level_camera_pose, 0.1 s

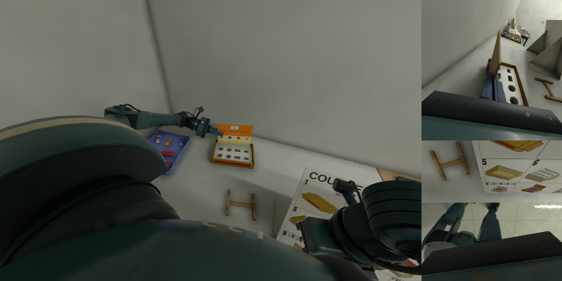R 211 370 50, 0 100 -1, 99 0 -16, 0. L 52 467 543, 94 28 -17, -16 -5 -99, 2. Base. Head 42 44. Camera 569, 0 69 72, 100 0 0
R553593263500600499599500484000 L513617386594528483484495401002 B500500500 E500500

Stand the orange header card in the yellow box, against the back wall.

L514617386593532483484495401000 E499500
